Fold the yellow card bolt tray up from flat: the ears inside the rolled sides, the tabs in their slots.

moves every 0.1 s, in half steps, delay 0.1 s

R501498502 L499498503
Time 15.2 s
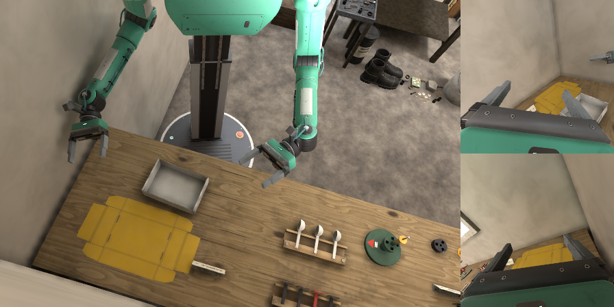C563 R410759360507507400407538496110e441733499 L541736345418507443450539577110e600743467

B498503496
R499498503 B494511487
B487521474
B481532462
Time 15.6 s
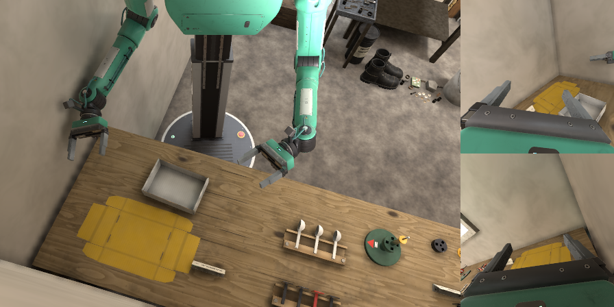C563 R409759366503507400407538500110e446733505 L539736346416508446453539579110e603743467

B476541452
B473549443
B471554437
B470556433
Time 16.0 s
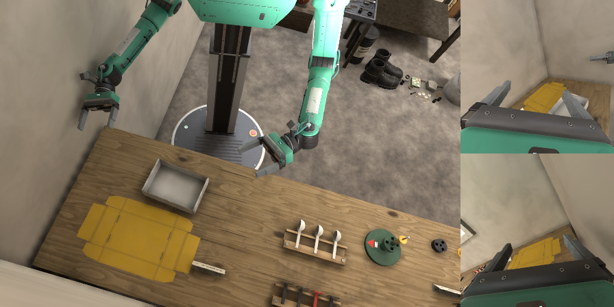C563 R413758398487507401408538515110e471733527 L538735357408507461466540585110e620743465

L501500497 B469557432
B470555435
B472551441
B475544447
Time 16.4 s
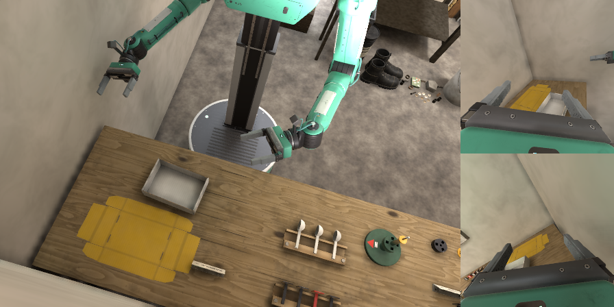C563 R423758433468507405413537532110e505733548 L538735368402507479483540590110e639743458

B480536457
B485526468
B491516480
hold
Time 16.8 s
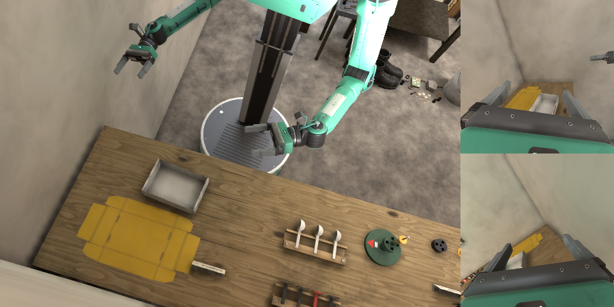C563 R432758450458506409417537541110e524733556 L539735374401507489493539592110e648743453

hold
hold
hold
hold
